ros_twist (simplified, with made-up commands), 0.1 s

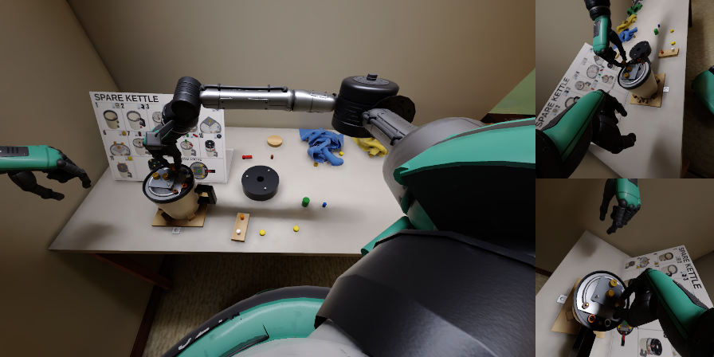R 523 -15 186, 0 0 -100, 70 71 0, 5, tips 15 31 124, 16 58 126, 7 45 63, -10 43 56, -22 42 51. L 545 202 198, 1 0 -100, -16 99 0, 22, tips 15 -21 124, 15 -73 125, 6 -43 74, -10 -40 66, -21 -39 60. Base. Head -32 48. Camera 91 -42 567, 52 -35 -78, -53 -85 3

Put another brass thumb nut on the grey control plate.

right_twist: {linear: {x: 0.000, y: 0.000, z: 0.000}, angular: {x: 0.00, y: 0.00, z: 0.00}}
right_gripper: {position: 0.000}
right_thumb: {thumb_x: 0.000, thumb_y: 0.000, thumb_z: 0.000}
right_index: {index_x: 0.000, index_y: 0.000, index_z: 0.000}
right_middle: {middle_x: 0.000, middle_y: 0.000, middle_z: 0.000}
right_ring: {ring_x: 0.000, ring_y: 0.000, ring_z: 0.000}
right_little: {little_x: 0.000, little_y: 0.000, little_z: 0.000}
left_twist: {linear: {x: 0.000, y: 0.000, z: 0.000}, angular: {x: 0.00, y: 0.00, z: 0.00}}
left_gripper: {position: 0.022}
left_thumb: {thumb_x: 0.000, thumb_y: 0.000, thumb_z: 0.000}
left_index: {index_x: 0.000, index_y: 0.000, index_z: 0.000}
left_middle: {middle_x: 0.000, middle_y: 0.000, middle_z: 0.000}
left_ring: {ring_x: 0.000, ring_y: 0.000, ring_z: 0.000}
left_little: {little_x: 0.000, little_y: 0.000, little_z: 0.000}
cmd_vel: {linear: {x: 0.000, y: 0.000}, angular: {z: 0.00}}
head: {pan: 0.00, tilt: 0.00}
